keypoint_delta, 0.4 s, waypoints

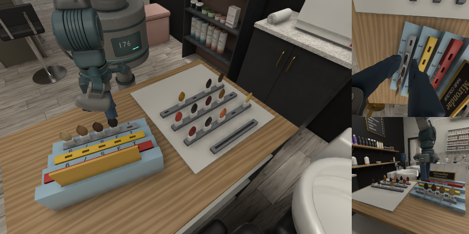R -189 411 364, 0 100 -1, 37 0 -93, 23. Base. Camera 551, 1 76 65, 100 -2 0

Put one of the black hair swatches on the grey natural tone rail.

R580485526497500500502501503
